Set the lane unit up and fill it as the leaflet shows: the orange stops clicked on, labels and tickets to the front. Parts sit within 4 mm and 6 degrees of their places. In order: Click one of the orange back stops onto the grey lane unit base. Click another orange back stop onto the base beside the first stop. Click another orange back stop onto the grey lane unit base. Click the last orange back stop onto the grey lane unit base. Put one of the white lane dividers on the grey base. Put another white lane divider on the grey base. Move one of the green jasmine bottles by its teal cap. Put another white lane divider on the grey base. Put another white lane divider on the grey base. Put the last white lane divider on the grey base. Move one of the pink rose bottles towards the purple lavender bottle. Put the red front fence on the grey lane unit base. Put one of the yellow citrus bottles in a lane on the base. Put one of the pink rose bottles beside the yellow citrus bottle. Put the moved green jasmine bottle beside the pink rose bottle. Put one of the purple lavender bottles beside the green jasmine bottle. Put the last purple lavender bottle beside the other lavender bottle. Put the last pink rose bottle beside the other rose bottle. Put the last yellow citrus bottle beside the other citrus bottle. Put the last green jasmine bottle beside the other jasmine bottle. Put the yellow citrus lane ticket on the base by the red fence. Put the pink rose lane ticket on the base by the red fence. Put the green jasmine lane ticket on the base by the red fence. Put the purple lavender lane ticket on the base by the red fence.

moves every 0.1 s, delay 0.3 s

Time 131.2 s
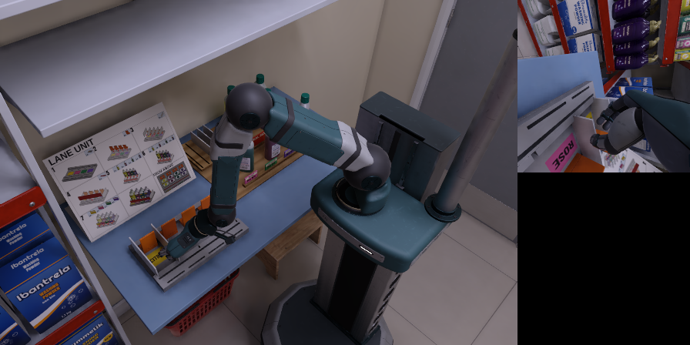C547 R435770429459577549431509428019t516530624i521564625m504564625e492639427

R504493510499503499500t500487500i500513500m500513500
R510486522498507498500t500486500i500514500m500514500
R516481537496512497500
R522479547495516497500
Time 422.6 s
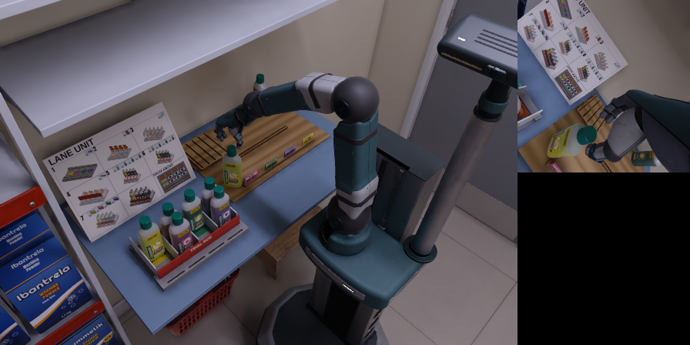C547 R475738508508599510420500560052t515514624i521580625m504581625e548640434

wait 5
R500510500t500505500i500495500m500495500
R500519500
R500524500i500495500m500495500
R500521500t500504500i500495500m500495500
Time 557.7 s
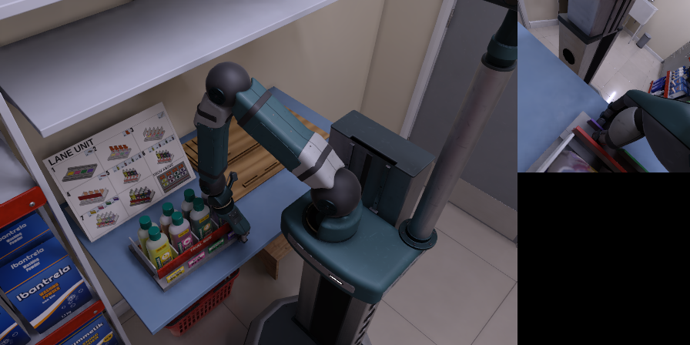C547 R480782451485595528570530435014t515536625i522567626m506563625e480637444

R511440495501500502500i500492499m499491497
R515444500502503503500
R521462506500507501500i500496499
R524481507499508497500
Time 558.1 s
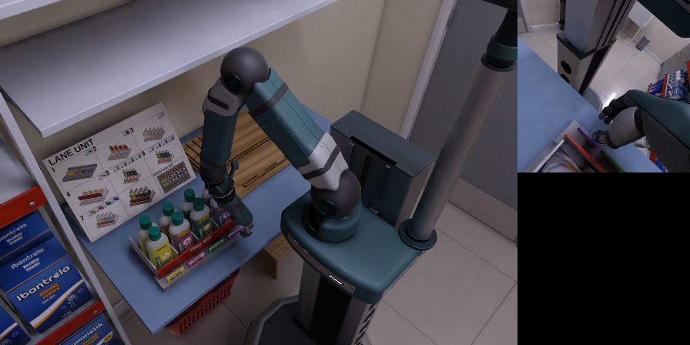C547 R482764448484595528571530437026t515536625i521577627m505577627e490625438

R516494505498506497500
hold
hold
hold
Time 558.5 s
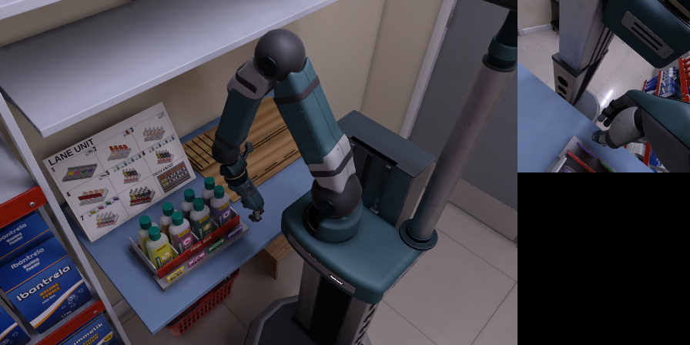C547 R491751451487595529565531430020t515536625i521571625m505572626e506612433

hold
hold
hold
Rt500483499i500504500m500503499
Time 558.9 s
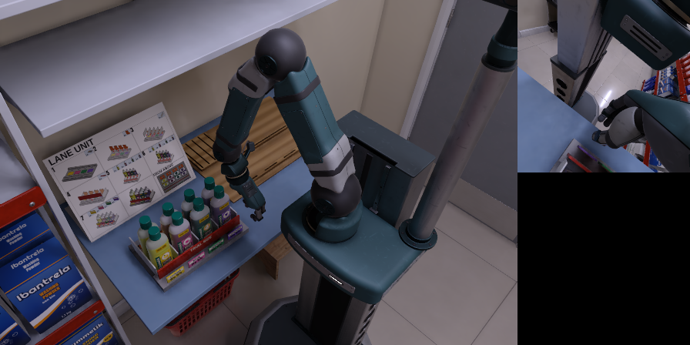C547 R491751450487595529565530430020t515536625i521571625m505572626e507612433

Rt500471499i500516500m500515499
Rt500469500i500519500m500518500
Rt500479500
hold
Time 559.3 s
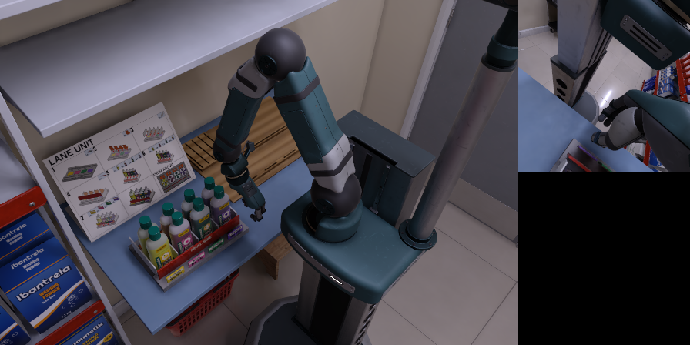C547 R491751450487595529565530430029t515529625i521573625m505574625e507612433

hold
hold
hold
hold
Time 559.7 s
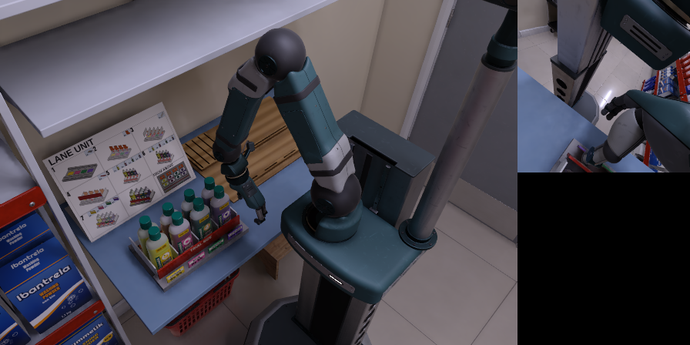C547 R491751450487595529565530430072t515503625i521590625m505590626e507612433

hold
hold
hold
hold
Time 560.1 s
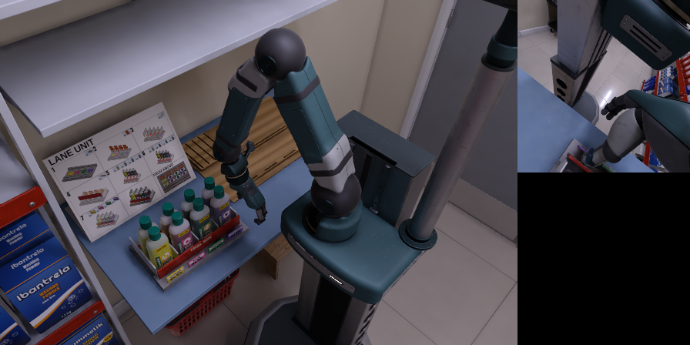C547 R491751450487595529565530430073t515502625i521590625m505590626e507612433

hold
hold
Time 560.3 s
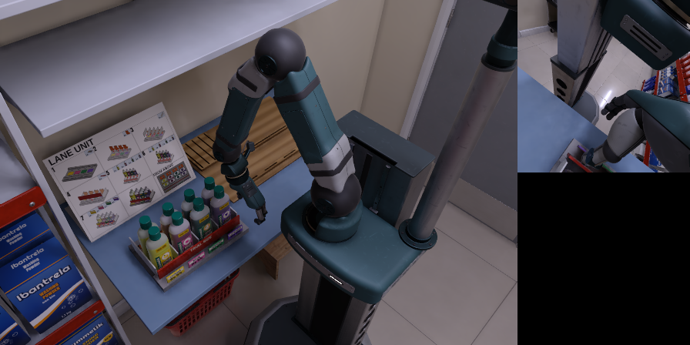C547 R491751450487595529565530430073t515502625i521590625m505590626e507612433

hold
hold
hold
hold
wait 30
done
